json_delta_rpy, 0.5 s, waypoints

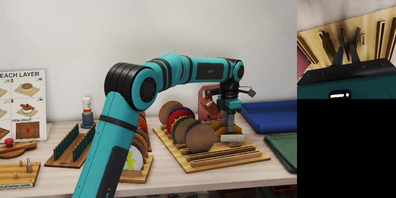R 691 -582 63, 0 0 -100, -98 -21 0, 22. Camera -861 -190 716, 95 -6 -32, -7 -100 -3

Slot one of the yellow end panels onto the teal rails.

{"arm": {"position": {"x": 0.2, "y": 0.9, "z": 5.8}, "rotation": {"roll": 0.2, "pitch": -0.4, "yaw": 0.0}, "grip": 0.00}}
